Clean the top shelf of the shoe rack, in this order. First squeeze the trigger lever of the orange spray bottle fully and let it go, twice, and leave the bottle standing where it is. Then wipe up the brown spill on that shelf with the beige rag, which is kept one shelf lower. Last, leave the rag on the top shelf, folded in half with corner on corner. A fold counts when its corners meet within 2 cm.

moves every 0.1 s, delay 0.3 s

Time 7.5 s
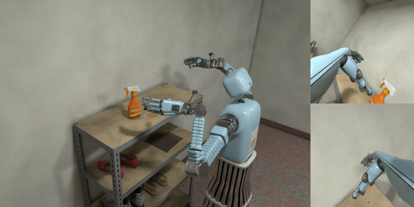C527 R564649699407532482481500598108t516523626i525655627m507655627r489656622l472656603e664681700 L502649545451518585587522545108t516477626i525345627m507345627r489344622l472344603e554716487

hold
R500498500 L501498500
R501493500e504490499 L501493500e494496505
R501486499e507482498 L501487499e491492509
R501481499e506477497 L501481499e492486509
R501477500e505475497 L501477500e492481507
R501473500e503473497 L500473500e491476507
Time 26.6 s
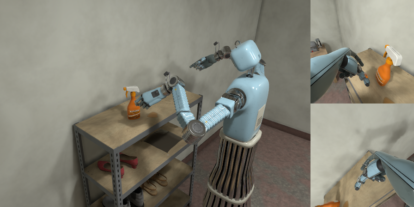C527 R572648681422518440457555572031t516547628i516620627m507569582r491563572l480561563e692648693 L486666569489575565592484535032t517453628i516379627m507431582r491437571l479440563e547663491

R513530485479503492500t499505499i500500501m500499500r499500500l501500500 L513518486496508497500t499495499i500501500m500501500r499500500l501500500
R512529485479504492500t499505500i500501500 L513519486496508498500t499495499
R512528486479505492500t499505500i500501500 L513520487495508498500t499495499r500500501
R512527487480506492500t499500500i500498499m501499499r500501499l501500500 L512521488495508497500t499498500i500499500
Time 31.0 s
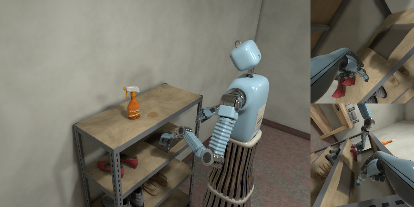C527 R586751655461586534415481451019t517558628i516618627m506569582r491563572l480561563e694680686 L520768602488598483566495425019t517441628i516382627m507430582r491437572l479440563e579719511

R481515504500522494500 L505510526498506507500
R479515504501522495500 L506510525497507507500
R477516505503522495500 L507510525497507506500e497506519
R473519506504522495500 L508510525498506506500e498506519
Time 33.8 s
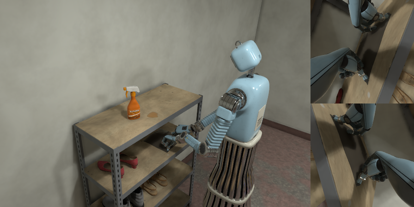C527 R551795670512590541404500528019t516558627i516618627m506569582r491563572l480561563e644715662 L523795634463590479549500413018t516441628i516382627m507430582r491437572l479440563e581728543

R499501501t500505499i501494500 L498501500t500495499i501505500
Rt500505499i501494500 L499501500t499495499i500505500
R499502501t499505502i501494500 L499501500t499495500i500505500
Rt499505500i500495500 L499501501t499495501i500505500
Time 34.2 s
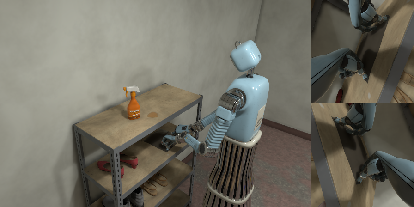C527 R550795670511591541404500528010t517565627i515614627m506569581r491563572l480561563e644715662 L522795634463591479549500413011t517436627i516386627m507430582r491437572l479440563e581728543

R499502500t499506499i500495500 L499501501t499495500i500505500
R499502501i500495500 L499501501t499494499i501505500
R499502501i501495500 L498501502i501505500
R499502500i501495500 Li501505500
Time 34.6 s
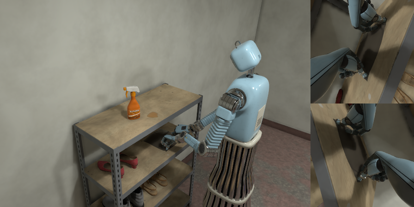C527 R549795671512591541404500528002t517570627i516609627m506569581r491563572l480561563e643715662 L522795635463591479550500413003t517430627i516391627m507431582r491437572l479440563e580728544

R499502500 L499501501i500505500
R498502500i500496501 L499501501
Rt499499502i500496501 L499501502i500504501
R499502500t499500501i500498500 Lt498503501i500505500
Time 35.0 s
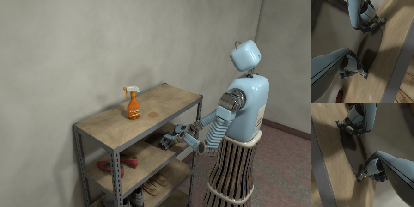C527 R549795671512591541404500528000t517572627i517605627m507569581r491563572l480561563e642715662 L521795636463591479550500413000t518428627i517395627m507431582r491437572l479440563e580728545

R498502500t500507499i502490498m501500497r500500497l501500497e496497501 L499501502i501505500
R498503501t501518492i504478494m501499496r500500496 Li501505500
R497503501t501519492i504478494m501499496l501500496 L499501502i501505500
R498502500m501499496r500500496l501500497 L499501502i500505500
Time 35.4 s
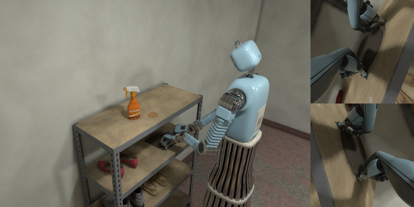C527 R548795671512591541404500528000t517573628i517603627m506567582r491563571l480561563e642715662 L521795636463591479550500413000t518428627i517397628m507432582r491437572l479440563e580728545

R498502500t500515494i501485495m501499496r500500496l501500497 Li500505500
R498502501r499500496l500500497 L498502501i500505500
Rr499500496l500500497 Li501505500
Ri501485495r499500496l500500497 Li501505500
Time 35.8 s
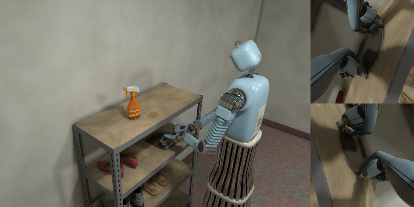C527 R547795671512591541404500528000t518579626i521593625m506566581r491563566l480561558e640714662 L521795637463591479550500413000t517431628i517402628m507432581r491437572l479440563e579728547

R500502501r500500496l500500497 Li501505500
Rl500501497
Rr500501498l500501497 Lt500491498i500503499
Rr499502498 Lt501484495i502510496m500500497r500500497l501500497
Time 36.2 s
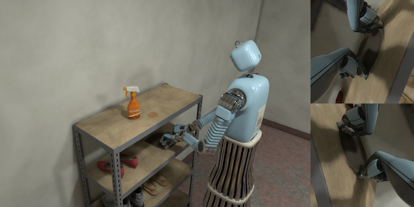C527 R547795671512591541404500528000t517578626i518593625m506566581r490562562l478562554e640714662 L521795638463591479549500413000t516431628i518406628m507432581r491437572l479440563e579728547

Rl501500499 Lt501479493i503517493m500501496r500501496l501500496
Rr499502499 L499501500t501482493i503516493m500501496
Li502514495m500501496r500500496l501500496
Lt501484494m500501496r500500496
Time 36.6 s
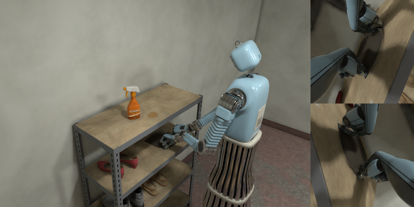C527 R547795671512591541404500528000t517578626i518593625m506566581r490563559l478563551e640714662 L521795637463591479550500413000t517423626i520412625m507430580r491437570l480440561e579728547

Lm500501496r499500496l501500497
Lm500501496r499500496l500500497
R500501500 L500499499m500501496r499500496l500500497
R502495499 L502493498m500501496r500500496l500500497
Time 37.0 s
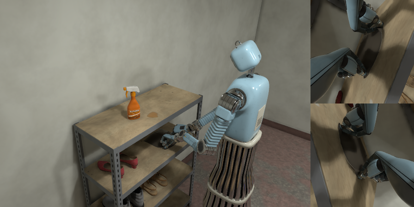C527 R547795671512591541404500528000t517578626i519593625m506566581r490564558l478563551e640714662 L521795637463591479550500413000t516422626i519412626m507428578r491438565l480439557e579728547

R504487498 L504486497t501486494i502513495m500501496r500499497l500499497
R506481496t500514494i502487496r500501499 L506482495t501489495i501510496m500501496
R507480493t500512495i501490497 L507480494t502487495i502512495r499498498l500499498
R508481493t501513495i502488497 L507481494t501504500i500499502m500504507r500499512l502501511
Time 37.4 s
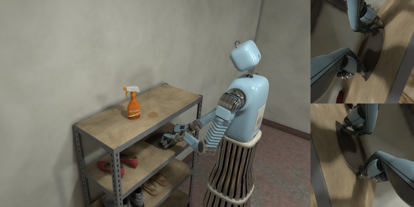C527 R547792671512591541404500528000t517578626i519593625m506566581r490564558l478563551e641713663 L521792637463591479550500413000t516421626i519412626m506427576r491438560l479439552e579728545

R507484495t500515494i502486496 L507484495
R504491497t501516493i503485495 L504491497t500502500i499495501
L501497499m500501503
Rt500514494i501487496
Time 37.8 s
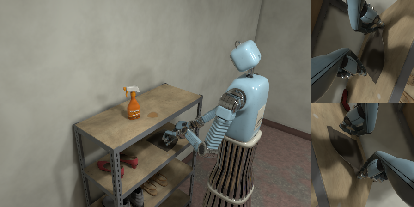C527 R550784668512591541404500528000t517578626i519593626m506566581r490565557l478563551e646712667 L525784634463591479550500413000t517425626i519411627m507430579r491438569l480440560e580728539

Rt499509497i495493498m501499496l500500499 Lt500503501i499500500
Rt499505498i495496499 Lt500501501i501502500m500501498r499500497l500500498
L501501499t499501500m499501497
Rt500509497i500493499l501500500 L502507498498500499500t499499499i500497500m499501498r500500498
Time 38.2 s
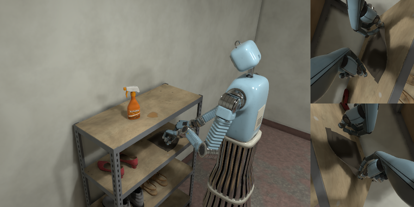C527 R551784668512591541404500528000t517580626i522593626m506566581r490565557l478563551e646712667 L525783634463591479550500413000t517426627i518407627m507430581r491437571l480439563e580728539

L504513496497500498500i499490500m499502501r500500501l501500501
L504515495497500498500t500500499i499487500m500501502r500500503l501500502
Ri501492498m501499496 L504514496497500498500i499490500m500500502
L503512497
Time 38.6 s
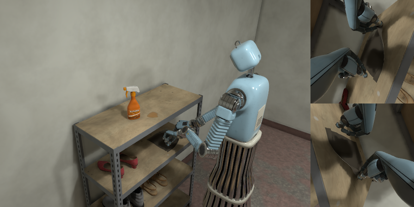C527 R551784668512591541404500528000t517578627i518594627m507567581r490565557l478563550e646712667 L526786633465591477550497413000t516428627i519405627m506431579r491437569l479439561e580728539

L501509499m500500501
L501505499e497499499
Lt500499500i499500500m501500500e496499498
Lm501500500
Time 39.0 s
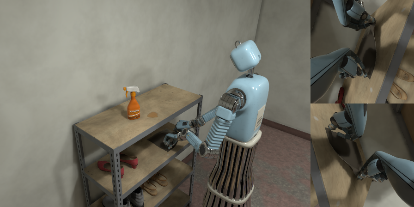C527 R551784668512591541404500528000t517578627i518594627m507567581r490565557l478563551e646712667 L527792631466591474549494413000t516428626i518395627m506431581r490437572l479440563e581728540

Li499500500
Li499500500
hold
L500501500
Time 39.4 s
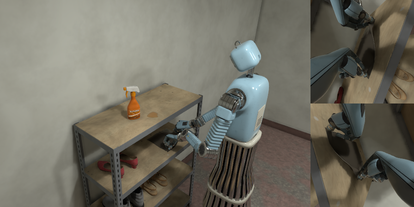C527 R551784668512591541404500528000t517578627i518594627m507567581r490565557l478563551e646712667 L527792631466591474549494413000t517427626i517395627m507431581r490437572l479440563e580728540

L499505500
L499508500
L500508500
L500505500
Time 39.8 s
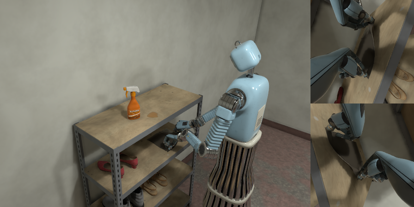C527 R551784668512591541404500528000t517578627i518594627m507567581r490565557l478563551e646712667 L527793631466591474549494413000t517427626i516394627m507431581r490437572l479440563e580728540

hold
hold
L501502499500500500500t499503502i499493501
L502502498t499518502i500481501
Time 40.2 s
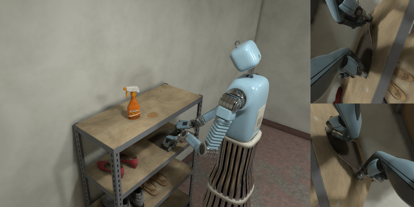C527 R551784668512591541404500528000t517578627i518594627m507567581r490565557l478563551e646712667 L526795631466590475549494413000t517427626i516395627m507431581r490437572l479440563e580728541

L502502497501500500500t500514500i500479500
L502503497t500510500i501481500
L501503497500500500500i501488500
L502503496500500500500t500499498
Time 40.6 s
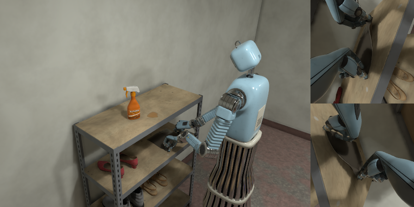C527 R551784668512591541404500528000t517578627i518594627m507567581r490565557l478563551e646712667 L527795631465591475549495413017t516440628i516382627m507431581r490437572l479440563e581728540

L502503496501500500500t501495498i500496500
L502503496t500497499i500499501
L502503496500500500500i500502501
L502503496500500500500i500504501
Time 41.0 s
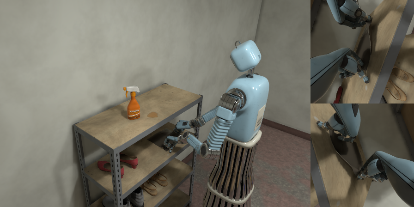C527 R551784668512591541404500528000t517578627i518594627m507567581r490565557l478563551e646712667 L528795630465591477549497413026t516443628i516372626m507430582r490437572l479440563e583728538

L502503496500500500500i500507501
L502502495i501508501
L501502496i501508501
Li501507501
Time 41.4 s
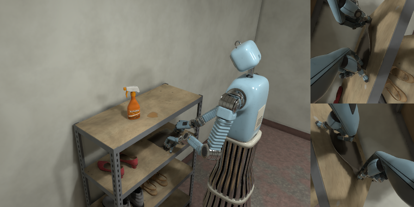C527 R551784668512591541404500528000t517578627i518594627m507567581r490565557l478563551e646712667 L528795629464591479549499413025t517443628i516372627m507430582r490437572l479440563e584729537

Li501506501
Li501506500
hold
hold
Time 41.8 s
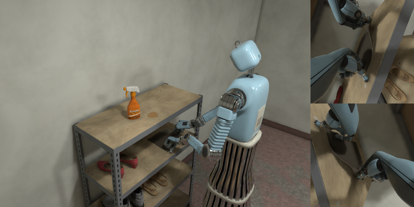C527 R551784668512591541404500528000t517578627i518594627m507567581r490565557l478563551e646712667 L528795629463591479549499413022t517443628i516378628m507430582r490437572l479440563e584729537

L499495500
L497488504
L492488512i500499500
L489495518498500499500i499497500
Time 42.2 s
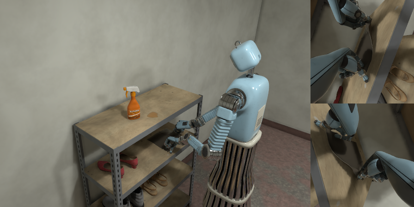C527 R551784668512591541404500528000t517578627i518594627m507567581r490565557l478563551e646712667 L528795628464591478549499413021t517443628i517381627m507430582r490437572l479440563e584729537

R500500500 L491502517
L494506512
L497508505
L499508501
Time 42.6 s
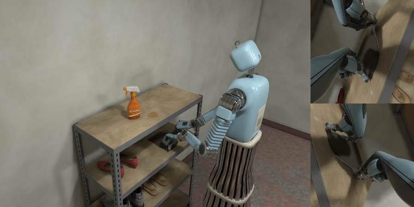C527 R551784668512591541404500528000t517578627i518594627m507567581r490565557l478563551e646712667 L525791634465591477549497413021t517443628i516381627m507430582r490437572l479440563e580728540

L500506500
L501502500500500500500
hold
hold
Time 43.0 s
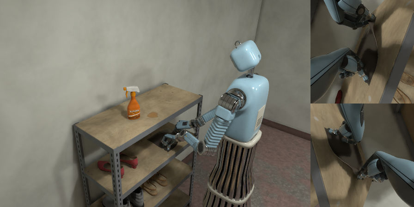C527 R551784668512591541404500528000t517578627i518594627m507567581r490565557l478563551e646712667 L524795636465591477549497413021t517443628i516381627m507430582r490437572l479440563e579728545

L500502501t499496499i500505500
hold
L499502502t500495499i501505500
Lt499495499i501506500
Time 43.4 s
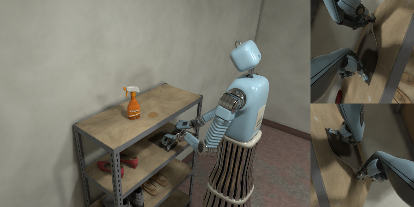C527 R551784668512591541404500528000t517578627i518594627m507567581r490565557l478563551e646712667 L524795636465591477549497413021t517443628i516381627m507430582r490437572l479440563e579728545

L500502501t499495499i501505500
L500502501t499495499i500505500
L500502501t499495500i500505501
L500502501t499495502i500505501
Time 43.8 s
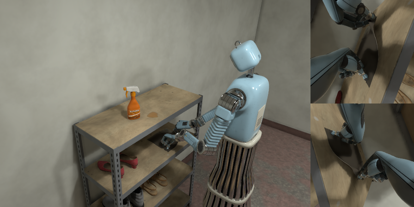C527 R551784668512591541404500528000t517578627i518594627m507567581r490565557l478563551e646712667 L523795637464591477549497413013t517437627i516386627m507430582r490437572l479440563e579728546

L500502500t499495500i501505500
L500502500t499494499i501505500
L499502501i501505500
hold
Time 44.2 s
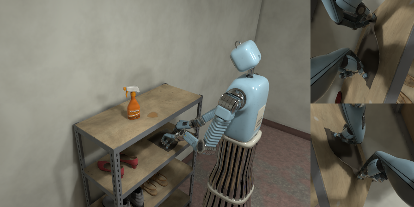C527 R551784668512591541404500528000t517578627i518594627m507567581r490565557l478563551e646712667 L523795638464591477549497413003t518430628i516391627m507431582r490437572l479440563e579728548

L500502501i500504500
L500502501i500504500
L500502501t498495500i501504501
L500502501t498495500i501504501
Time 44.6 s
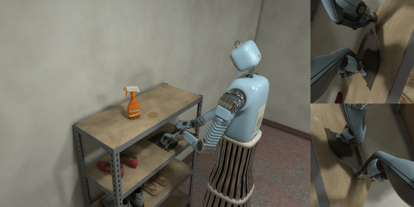C527 R551784668512591541404500528000t517578627i518594627m507567581r490565557l478563551e646712667 L522795639465591477549497413000t518426627i517394627m507431582r490437572l479440563e578728548

L500502501t498497500i501504501
L500503501t498499499i500505500
L500503501t498493498i500505500
L501503501t498494498i500505500
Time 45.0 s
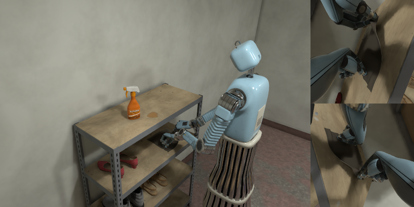C527 R551784668512591541404500528000t517578627i518594627m507567581r490565557l478563551e646712667 L521795640464590477549497413000t518422627i517398627m507430582r490437572l479440563e578727549

L501503500t498496498
Lt498496498i501505500
Lt498498499
Lt498499500i500500501
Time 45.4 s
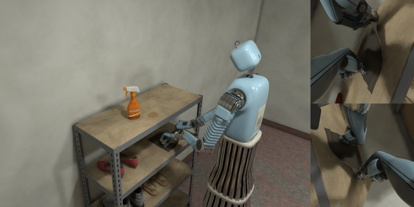C527 R551784668512591541404500528000t517578627i518594627m507567581r490565557l478563551e646712667 L521795641464590477549497413000t518418626i517402627m507430582r490437572l479440563e577727550

hold
hold
Lt498497499
Lt498500500
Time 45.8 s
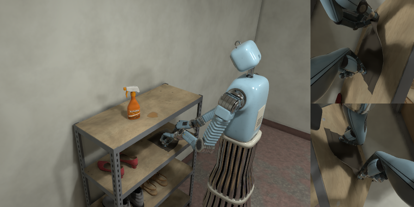C527 R551784668512591541404500528000t517578627i518594627m507567581r490565557l478563551e646712667 L521795641464590477549497413000t519418626i518403627m507430582r490437572l479440563e577727551

Lt498496498i501507498m500502498r500500498l501500498
Lt499489495i503515495m500501496r500500496l501500496
Lt499484493i503521493m500501496
Li503518494r500500496l501500496
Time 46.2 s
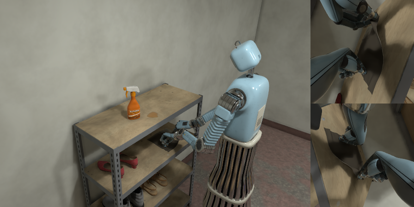C527 R551784668512591541404500528000t517578627i518594627m507567581r490565557l478563551e646712667 L521795641464591477549497413000t519418626i518403627m507430582r491437571l479440563e577727550

Lm501501496r500500496l501500497
Lm501501497l500500498
L501497498t500489496i502512496
L502489496t499504501i500496500m500502499r499500503l501500502
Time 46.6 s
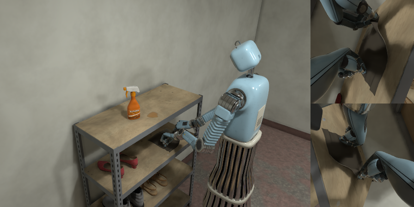C527 R551784668512591541404500528000t517578627i518594627m507567581r490565557l478563551e646712667 L521795641465591477549497413000t518417625i518407626m507429580r491437566l480439557e577727551

R500499500 L504486495t498518503i498479501m500502501r499500503l501500505
L506491492501500500500t498523502i498477501r500500503l501500505
L507496491501500501500i498480501r500500503l500500502
L507499491501500501500r500500503l501500502
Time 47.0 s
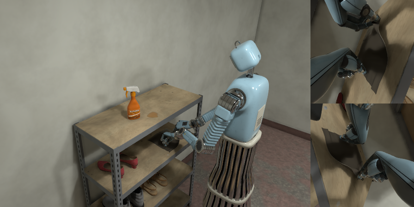C527 R551784668512591541404500528000t517578627i518594627m507567581r490565557l478563551e646712667 L522791639465591476549496413000t518423627i518401627m507430581r490437567l479440559e577727548

L507501492
L507502492
L505503494501500501500
L502506497
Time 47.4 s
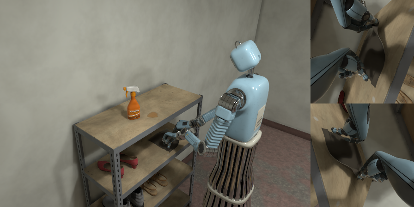C527 R551783668512591541404500528000t517578627i518594627m507567581r490565557l478563551e646712667 L525791636464591478549498413017t517440627i516381628m507431582r491437571l479440563e580728543

L500505500
hold
hold
hold
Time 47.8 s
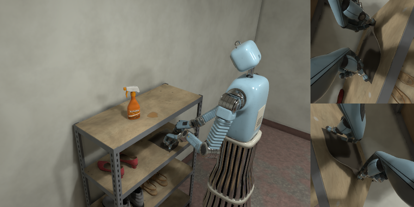C527 R551783668512591541404500528000t517578627i518594627m507567581r490565557l478563551e646712667 L526792634463591479549499413017t517440627i516381628m507432582r491437571l480440563e582729541

L503502499
L505505499
L505507499
L503508499
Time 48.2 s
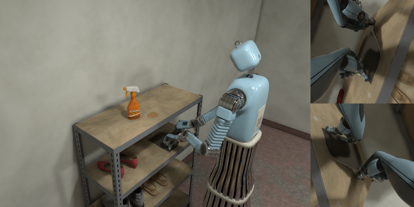C527 R551783668512591541404500528000t517578627i518594627m507567581r490565557l478563551e646712667 L526793634463591479549499413017t517440627i516381628m507432582r491437571l480440563e582729542

L501506499
hold
Lt499501500i501499500
hold
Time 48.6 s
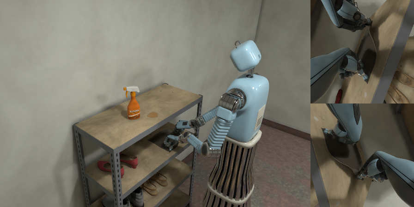C527 R551783668512591541404500528000t517578627i518594627m507567581r490565557l478563551e646712667 L528795634463590479549500413017t517440627i516381627m507432582r491437571l480440563e584729542

Lt499496499i501505500
L500503499
L499503500t499495499
R500500500 L499503500t499495499i500505500
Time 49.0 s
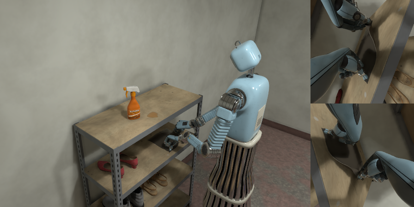C527 R551783668512591541404500528000t517578627i518594627m507567581r490565557l478563551e646712667 L528795634463590479549500413017t517440627i516381627m507431582r491437571l480440563e585729542

L500503500t499495501i500505501
L499503500t499495501i500505501
L499503500t500495499i501505500
L499504500t499495499i500505500
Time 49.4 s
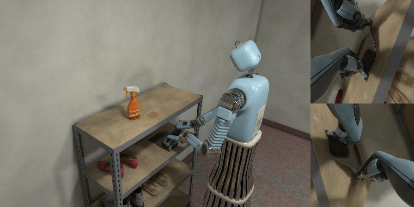C527 R551783668512591541404500528000t517578627i518594627m507567581r490565557l478563551e646712667 L528795635463591479549500413009t517433627i516386627m507431581r491437571l480440563e584729543

L499504500i500505500
L499503500i500505501
L499503500i501505501
L499504500i501505500
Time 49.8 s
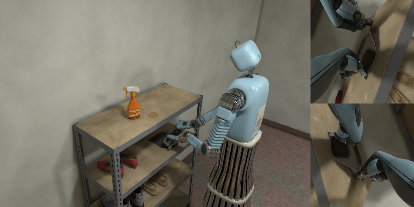C527 R551783668512591541404500528000t517578627i518594627m507567581r490565557l478563551e646712667 L527795636463591479549500413001t517428627i516389627m507431581r491437571l480440563e584729544

L499504500t499501501i501505500
L499504500t499504501i501505500
L500504500
L499505500i500504501
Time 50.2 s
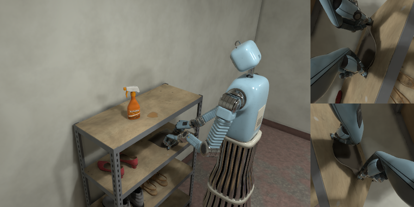C527 R551783668512591541404500528000t517578627i518594627m507567581r490565557l478563551e646712667 L526795637463590479549500413000t518426627i516392627m506432582r491437571l480440563e583729545

L498505500i500504501
L498505500i500505500
L498505500i500505500
L498505500i501505500
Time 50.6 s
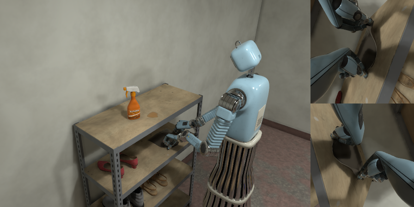C527 R551783668512591541404500528000t517578627i518594627m507567581r490565557l478563551e646712667 L526795637463591479549500413000t517430628i517396628m507432581r491437571l480440563e583729546

L497505500i501505500
L498505499501500500500i501505500
Lt500499500i500505500
Li500505500
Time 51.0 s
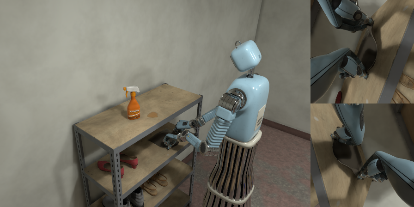C527 R551783668512591541404500528000t517578627i518594627m507567581r490565557l478563551e646712667 L526795638463590479549499413000t516432628i518400627m507432581r491437571l480440563e582729547

hold
Li500505500
Li501505500
Li501505500
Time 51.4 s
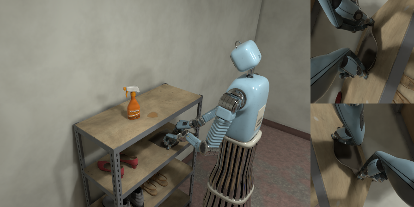C527 R551783668512591541404500528000t517578627i518594627m507567581r490565557l478563551e646712667 L526795639463591480549500413000t516432628i518403628m507432581r491437571l480440563e582729547

Lt500495500i500501500
Lt501486496i501508498m500500498r500500499l500499498
Lt502479493i503515494m500501496r500500496l501500496
Lt502476491i503519492m500501496
